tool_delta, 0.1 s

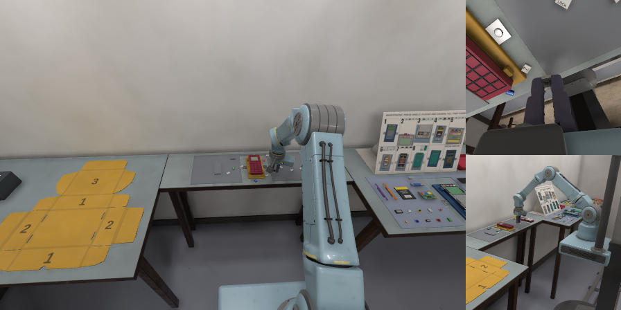R 194 681 634, 0 100 0, 97 0 -25, 9. Camera 1536, 0 68 73, 100 0 0

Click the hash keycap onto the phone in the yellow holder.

R502479492500500549498
